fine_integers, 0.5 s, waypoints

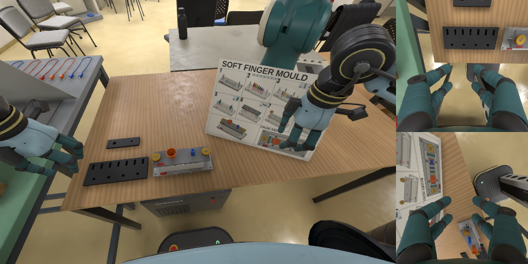R 327 -285 206, 0 0 -100, -93 37 0, 36, tips 19 -26 131, 19 26 131, -19 26 131, -19 -26 131. L 329 286 206, 0 0 -100, 0 -100 0, 36, tips 18 26 131, 19 -26 131, -19 -26 131, -19 26 131. Base. Camera 126 -10 539, 60 -8 -79, -13 -99 0
32719,-28460,20587,-17598,26022,-25,3571,1872,-2603,13106,1857,2588,13124,-1857,2626,13110,-1857,-2592,13066,32856,28563,20560,31394,29,12,3615,1840,2620,13078,1857,-2615,13109,-1857,-2597,13093,-1857,2615,13082,0,0,0

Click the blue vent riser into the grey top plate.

done
